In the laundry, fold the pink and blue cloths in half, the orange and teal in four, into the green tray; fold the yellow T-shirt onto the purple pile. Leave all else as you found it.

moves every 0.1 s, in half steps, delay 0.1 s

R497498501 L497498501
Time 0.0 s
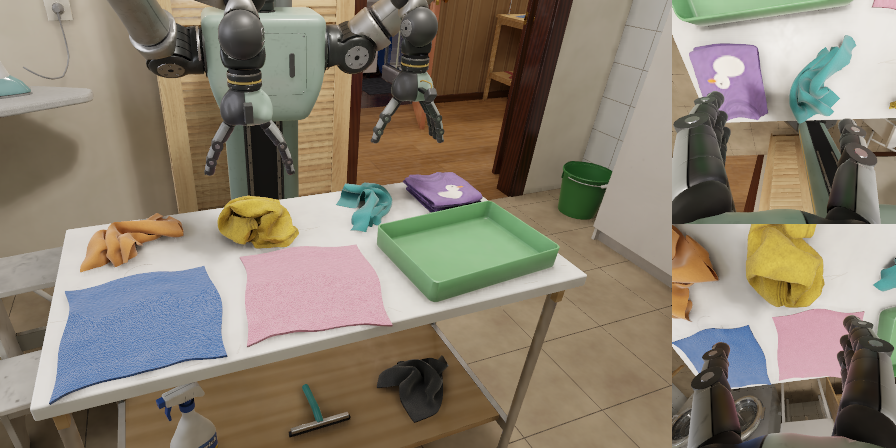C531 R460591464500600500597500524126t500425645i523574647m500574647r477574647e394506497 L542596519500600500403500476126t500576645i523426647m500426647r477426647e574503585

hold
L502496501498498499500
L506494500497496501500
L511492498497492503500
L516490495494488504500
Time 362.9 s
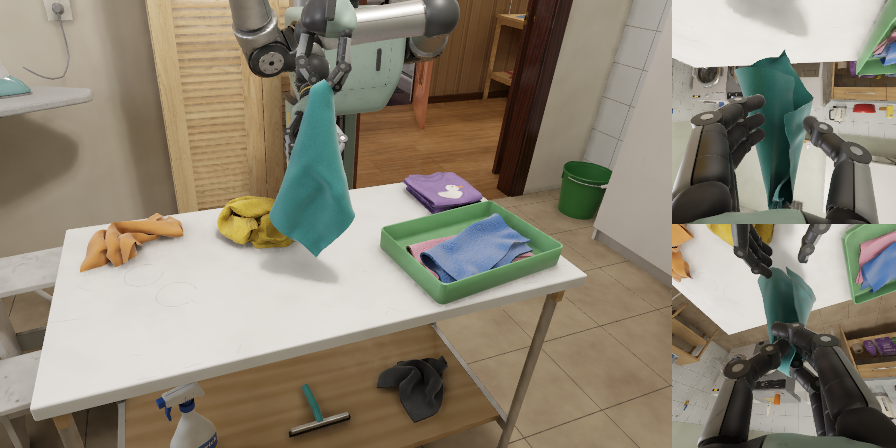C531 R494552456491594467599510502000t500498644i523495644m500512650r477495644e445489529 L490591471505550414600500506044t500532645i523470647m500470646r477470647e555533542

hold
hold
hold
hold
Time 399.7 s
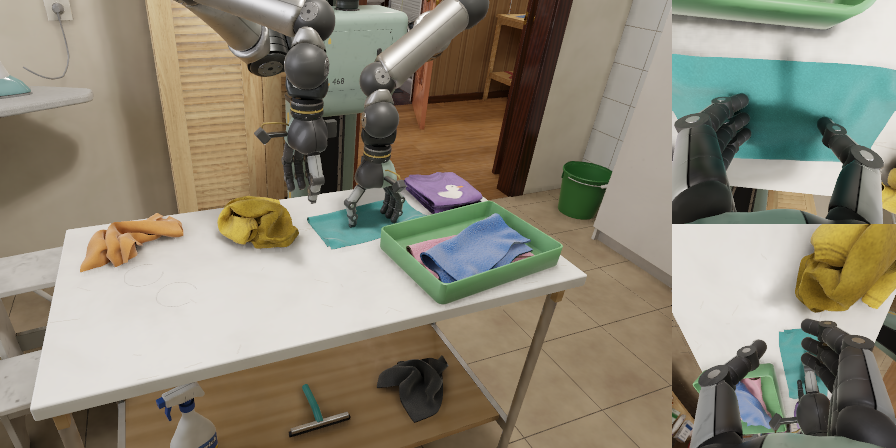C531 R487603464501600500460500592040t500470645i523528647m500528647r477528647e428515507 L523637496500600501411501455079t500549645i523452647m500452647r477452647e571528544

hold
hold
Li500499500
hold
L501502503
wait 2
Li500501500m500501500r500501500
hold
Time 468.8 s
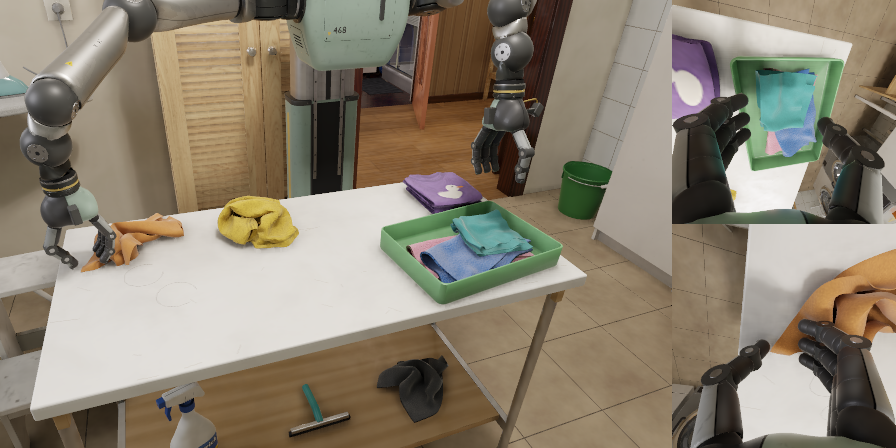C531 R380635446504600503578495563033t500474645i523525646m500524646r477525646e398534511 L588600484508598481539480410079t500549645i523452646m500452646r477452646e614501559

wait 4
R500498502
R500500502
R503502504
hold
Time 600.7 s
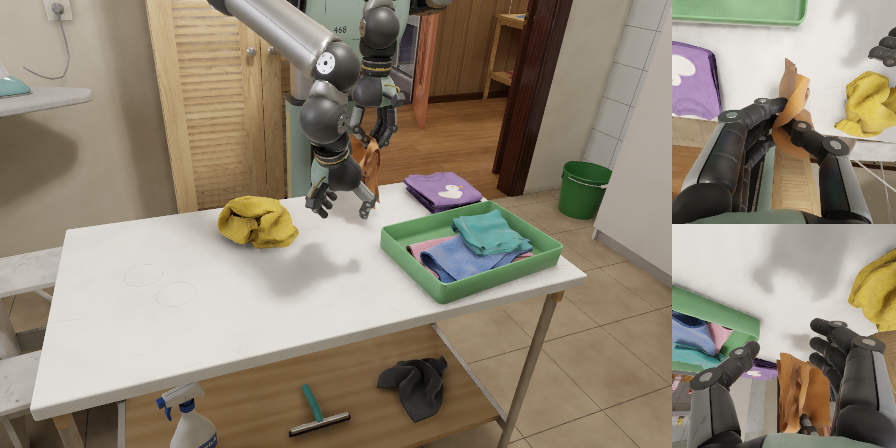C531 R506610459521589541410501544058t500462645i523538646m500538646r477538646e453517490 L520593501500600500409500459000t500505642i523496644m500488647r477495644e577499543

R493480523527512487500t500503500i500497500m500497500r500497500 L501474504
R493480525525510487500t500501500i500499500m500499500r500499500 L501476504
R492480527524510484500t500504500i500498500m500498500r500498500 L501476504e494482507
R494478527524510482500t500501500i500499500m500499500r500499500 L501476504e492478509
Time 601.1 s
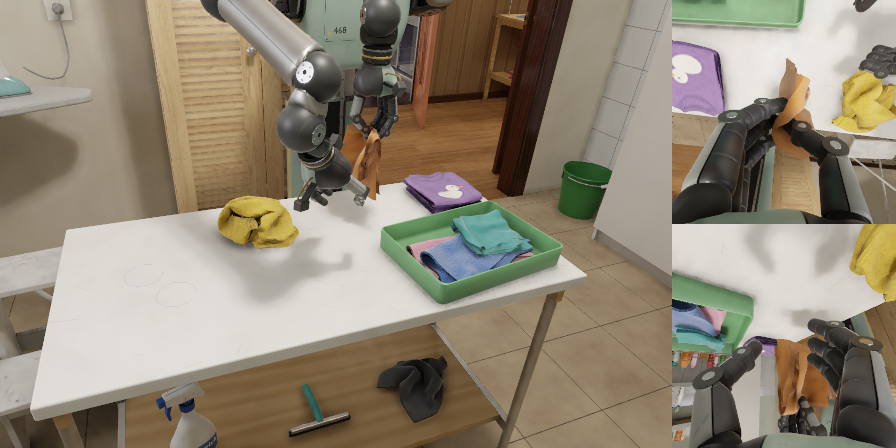C531 R505606463532578554414500551052t500465645i523535646m500535646r477535646e451520490 L520588501500600500409500459000t500505642i523496644m500488647r477495644e577495545

R494480531524512482500t500502500i500495500m500495500r500495500 L499476504e495486505
R495480534522512482500t500503500i500498500m500498500r500498500 L500478502
R495480534522510482500t500501500i500499500m500499500r500499500 L502478502
R497480534524510482500t500502500i500497500m500497500r500497500e462516504 L501478504
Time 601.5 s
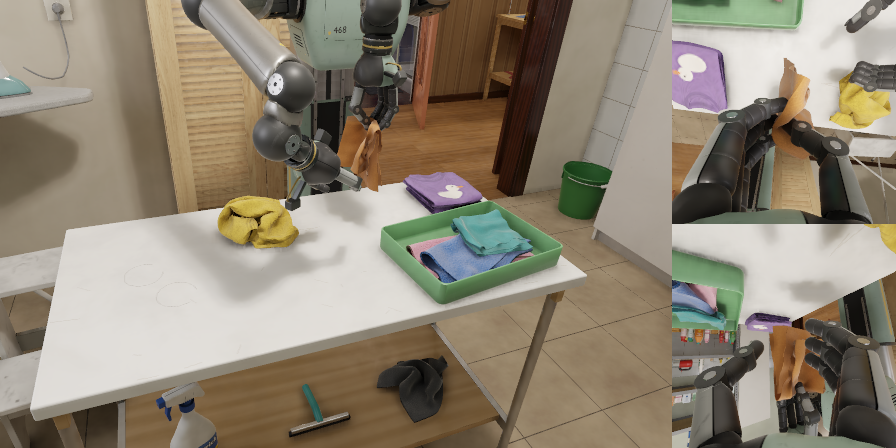C531 R504601469548560563419502559047t500468645i523532647m500532646r477532646e443523490 L520583501500600500409500459000t500505642i523496644m500488647r477495644e576491547

R499478536524512482500t500503500i500498500m500498500r500498500e451520508 L501478504e492482511
R498478538522512482500t500501500i500499500m500499500r500499500e447530511 L502480502
R498478538522512482500t500502500i500497500m500497500r500497500e450540516 L501480504
R498478538524510482500t500503500i500498500m500498500r500498500e454540517 L501482504
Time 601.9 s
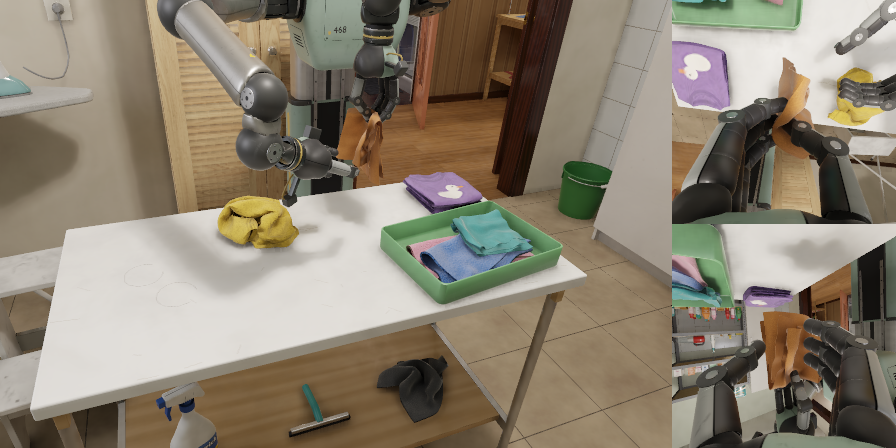C531 R503596477561542568425502566044t500469645i523531647m500531647r477531646e431528493 L520579501500600500409500459000t500505642i523496644m500488647r477495644e575487548

R500480539522510482500t500507499i500496500m500496500r500497500e451546520 L502484502
R501482533517508485500t500501500i500498500m500498500 L502486502
R499486526513506488500t500502500i500498500r500498500 L502490502
R501490516507504493500t500498500
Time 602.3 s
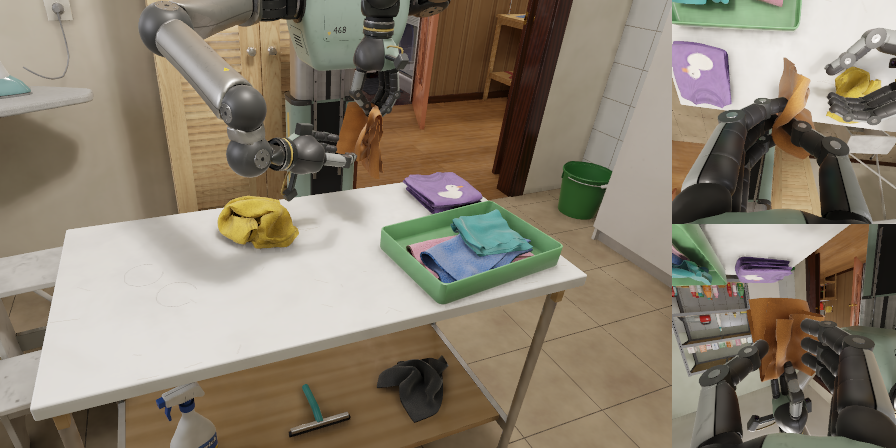C531 R503592483568525569429500571037t500473644i523527647m500528646r477528646e419538497 L520576501500600500409500459000t500505642i523496644m500488647r477495644e575485549

hold
L501498504
hold
hold
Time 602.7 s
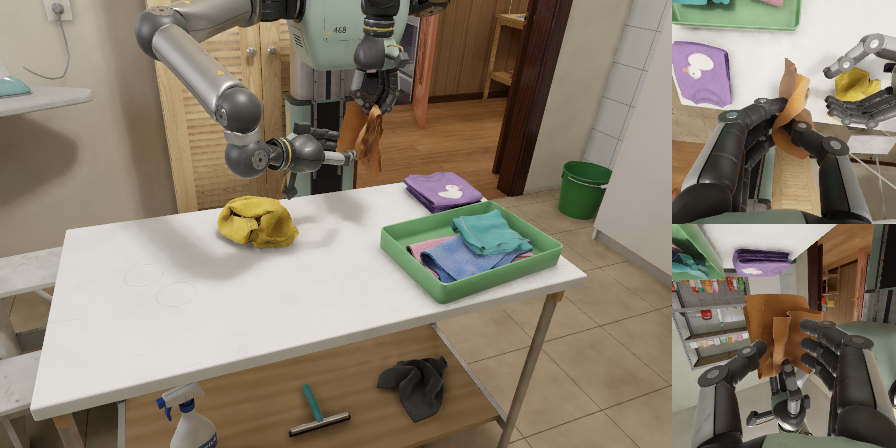C531 R503591485570521568430500572038t500471645i523527647m500527646r477527646e417540499 L520575501500600500409500459000t500505642i523496644m500488647r477495644e575485549

hold
hold
R503498505
hold
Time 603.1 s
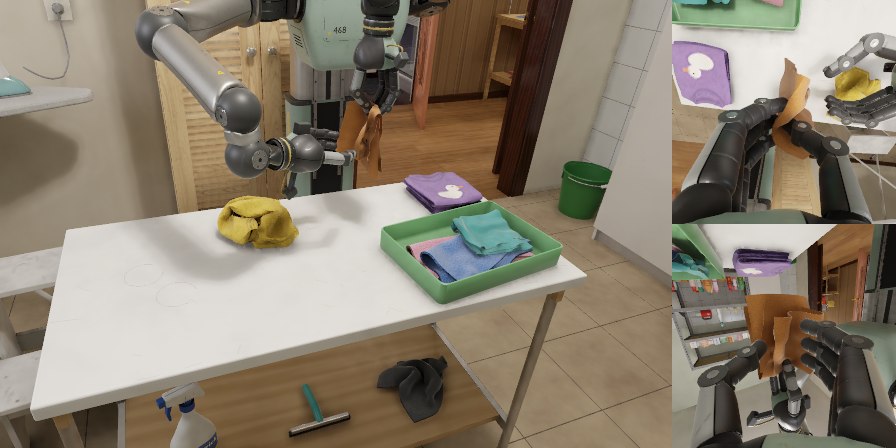C531 R503591485570521568430500572039t500471645i523527647m500527646r477527646e417540499 L520575501500600500409500459000t500505642i523496644m500488647r477495644e575485550

hold
hold
hold
hold
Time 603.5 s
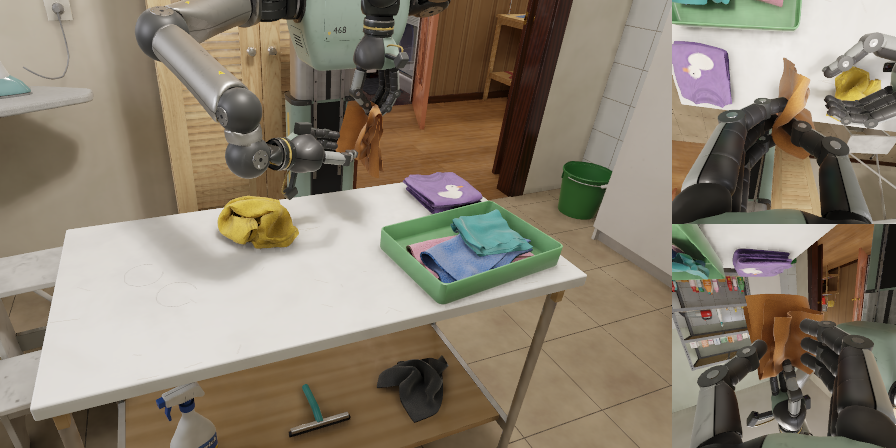C531 R503591485570521568430500572039t500471645i523527647m500527646r477527646e417540499 L520575501500600500409500459000t500505642i523496644m500488647r477495644e575485550

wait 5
R505498507
R510500510t500501500m500499500
R515502515t500503500i500498500r500499500
R518502520t500501500i500500501
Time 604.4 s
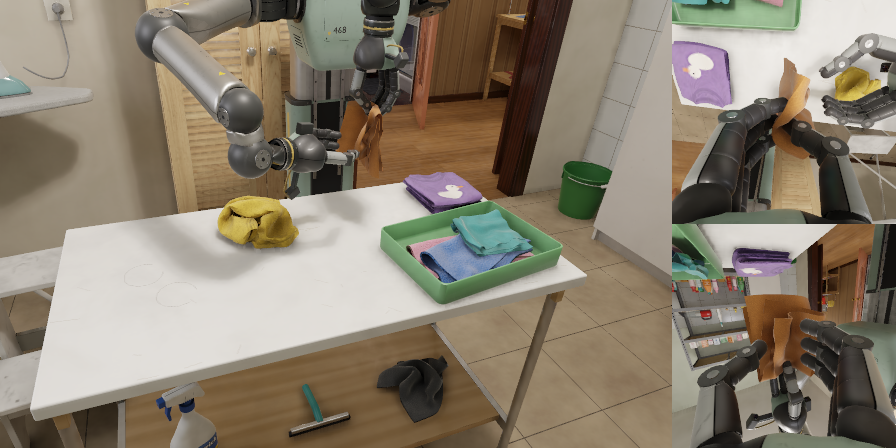C531 R504592486570521568430500572038t500471645i523527647m500527646r477527646e416541499 L520575501500600500409500459000t500505642i523496644m500488647r477495644e575485550

R518504522i500501500
R518502520i500501500
R521502519
R520502521
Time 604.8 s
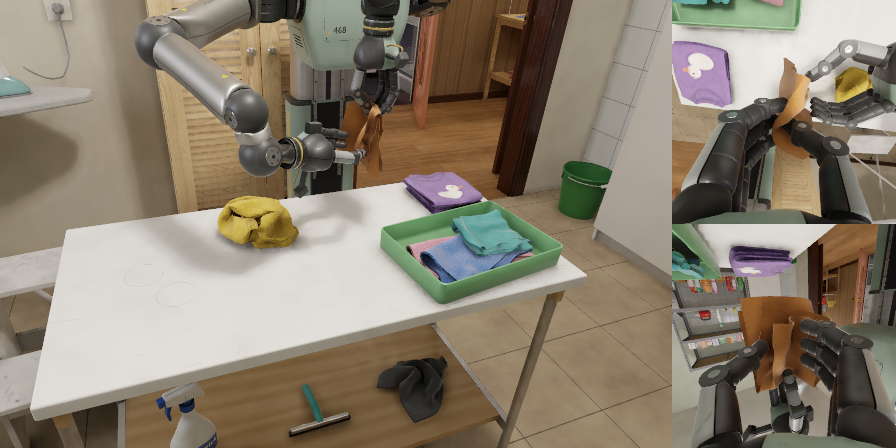C531 R508593489570521568430500572036t500472644i523527647m500527646r477526646e415545500 L520575501500600500409500459000t500505642i523496644m500488647r477495644e575485550

R520502521
R519502518
R515502515
R510500512
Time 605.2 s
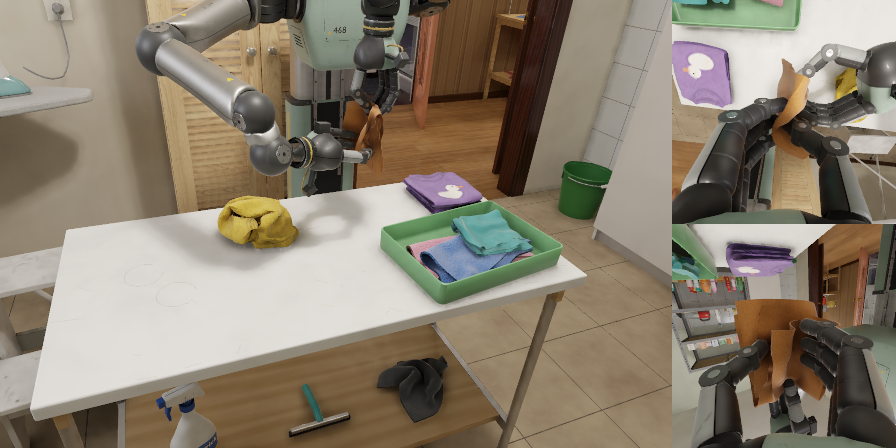C531 R512594493570521568430500572036t500472644i523527647m500527646r477526646e414548501 L520575501500600500409500459000t500505642i523496644m500488647r477495644e575485550

R504500509
hold
hold
hold
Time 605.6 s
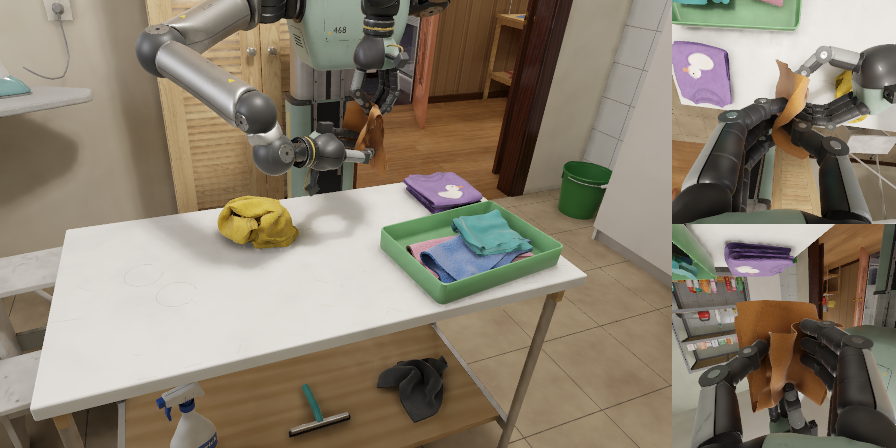C531 R513594494570521568430500572036t500472644i523527647m500527646r477526646e414549502 L520575501500600500409500459000t500505642i523496644m500488647r477495644e575485549

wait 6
Ri500499500
Rt500505499i500497499m500497499r500497499
Rt500509498i500494499m500495499r500495499
Rt500511497i500494499m500494499r500494499
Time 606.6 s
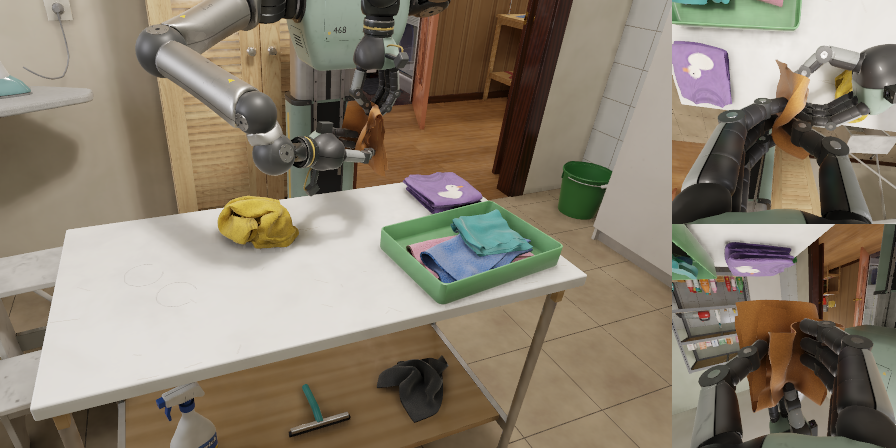C531 R513594494570521568430500572035t500473644i523526647m500526646r477526646e414549502 L520575501500600500409500459000t500505642i523496644m500488647r477495644e575485550

Rt500510497i500494499m500494499r500494499
Rt500508498i500495499m500495499r500495499
Rt500506499i500495499m500495500r500495500
hold
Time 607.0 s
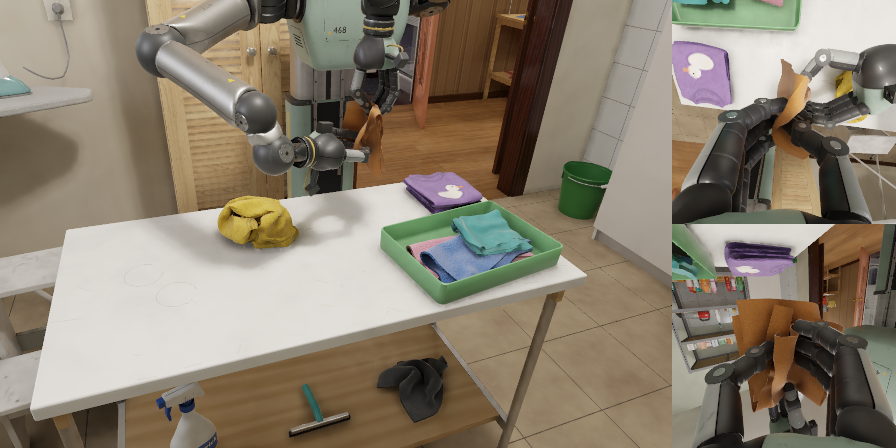C531 R513594494570521568430500572018t500484642i523519645m500519645r477519645e414549502 L520575501500600500409500459000t500505642i523496644m500488647r477495644e575485550

Rt500504500i500496500m500496500r500496500
hold
Rt500504499i500496499m500496499r500496499
Rt500503500i500497500r500497500
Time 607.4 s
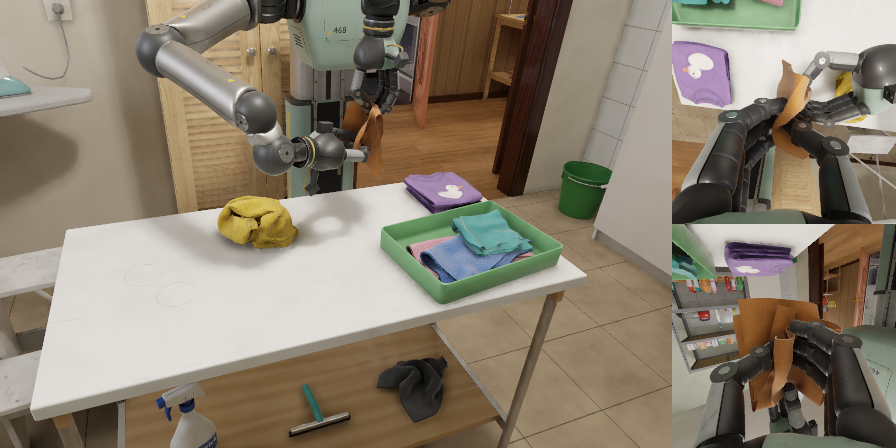C531 R513594494570521568430500572008t500489641i523514645m500515645r477514645e414549502 L520575501500600500409500459000t500505642i523496644m500488647r477495644e575485550

Rt500504500i500496500m500497500r500497500
Rt500504500i500497500m500497500r500497500
Rt500504499i500497500m500497500r500497500
Rt500504499i500497499m500496499r500497499
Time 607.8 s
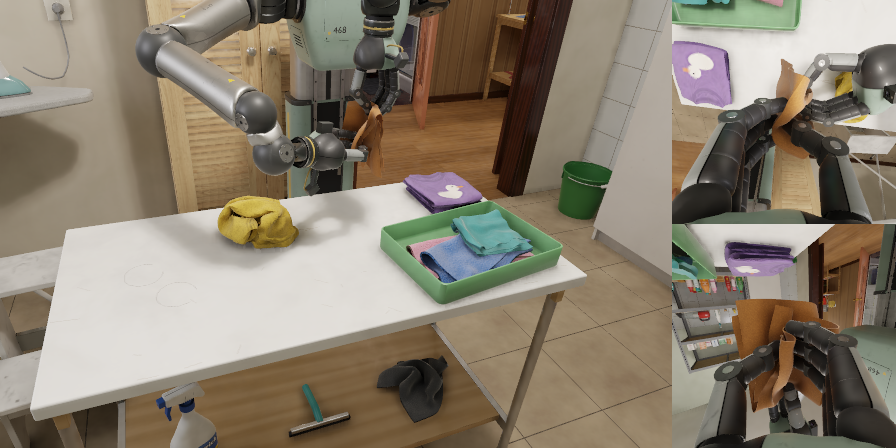C531 R513594494570521568430500572002t500492641i523511645m500512645r477511645e414549502 L520575501500600500409500459000t500505642i523496644m500488647r477495644e575485550

Ri500497499m500496499r500497499
Rt500504499
Ri500498500m500495499r500498500
Ri500498500r500498500
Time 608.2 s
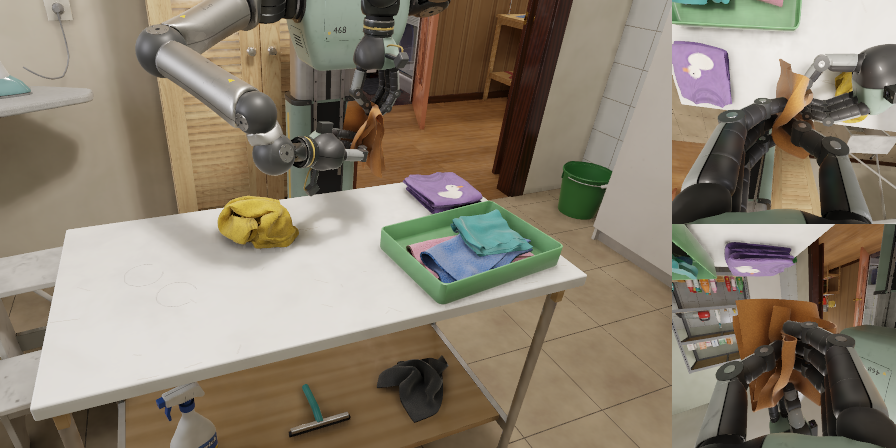C531 R513594494570521568430500572000t500494641i523508644m500512645r477508644e414549502 L520575501500600500409500459000t500505642i523496644m500488647r477495644e575485550

hold
Rt500505498i500498500m500494499r500498500
hold
hold
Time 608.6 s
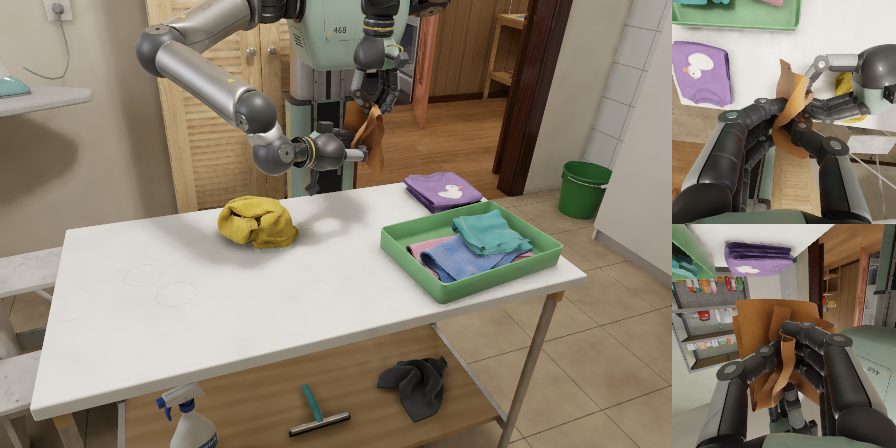C531 R513594494570521568430500572000t500494642i523506644m500511646r477507644e414549502 L520575501500600500409500459000t500505642i523496644m500488647r477495644e575485550

Rt500505498i500499500m500493498r500498500
Ri500499500
Rt500506498
Ri500499500
Ri500499500
Ri500498500m500492497r500498499
Rt500506497
